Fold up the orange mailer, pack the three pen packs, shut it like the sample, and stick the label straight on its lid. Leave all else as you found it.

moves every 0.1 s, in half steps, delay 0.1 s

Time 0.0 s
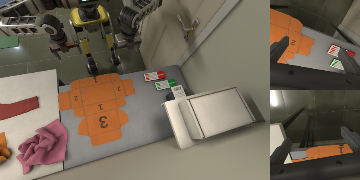C569 R421663360500600500593500538110e350619364 L504640353500600500592500538110e537603415

hold
R500496500 L500496500
R500488500e500488500 L500488500e500488500
R500476500e500474500 L500476500e500474500
R500464500e500464500 L500464500e500464500
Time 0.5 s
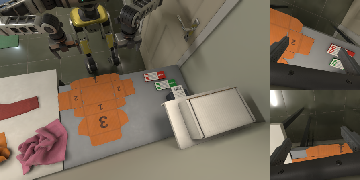C569 R421661360500600500593500538110e350618364 L504638353500600500592500538110e537602415

R500456500e500458500 L500456500e498458500
R500448500e502456500 L500448500e496456499
R500456500e500460500 L500456500e498460500
R500462500e500464500 L500462500e500462500
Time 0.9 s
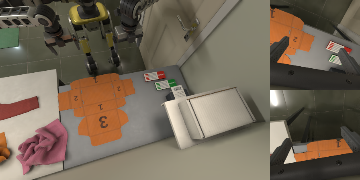C569 R421650360500600500593500538110e350609364 L504628353500600500592500538110e537593415

R500466500e500464500 L500466500e502464500
R500462500e500462500 L500462500e500462500
R500462500e500462500 L500462500e500462500
R500464500e500462500 L500464500e500462500
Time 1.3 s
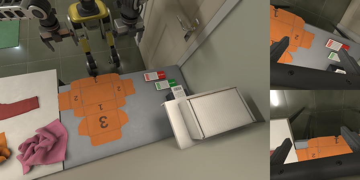C569 R421642360500600500593500538110e350601364 L504620353500600500592500538110e537585415

R500462500e500462500 L500462500e500462500
R500462500e500462500 L500462500e500462500
R500462500e500462500 L500462500e500462500
R500462500e500462500 L500462500e500462500
